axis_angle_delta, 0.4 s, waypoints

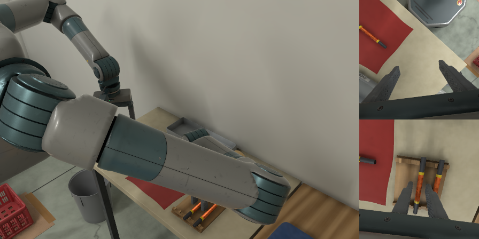R 468 -212 30, 0 0 -100, 6 -100 0, 32. L 443 174 148, 0 0 -100, -77 64 0, 99. Base. Camera -64 -754 916, 54 61 -58, 72 -69 -6

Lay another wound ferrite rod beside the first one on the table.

right position: -0.1 0.0 -0.1; rotation: 0.37 -0.87 -0.32 0.1; gripper: 0.4
left position: 0.0 0.0 0.0
base: 0.0 0.0 0.0
